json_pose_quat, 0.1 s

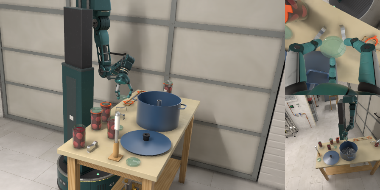R 11 -317 133, 1 0 -100, 97 24 1, 66, tips 0 -40 152, 37 21 152, -37 21 153. Base. Camera -1260 -1636 793, 70 63 -33, 68 -73 7
{"arm": {"position": [0.011, -0.317, 0.133], "rotation": [0.005, 0.615, 0.789, 0.002], "gripper": 0.066, "thumb": [0.000, -0.040, 0.152], "index": [0.037, 0.021, 0.152], "middle": [-0.037, 0.021, 0.153]}, "base": [0.000, 0.000, 0.000]}

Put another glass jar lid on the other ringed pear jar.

{"arm": {"position": [-0.047, -0.325, 0.152], "rotation": [0.003, 0.661, 0.750, -0.001], "gripper": 0.051, "thumb": [0.000, -0.031, 0.150], "index": [0.026, 0.015, 0.150], "middle": [-0.025, 0.014, 0.150]}}
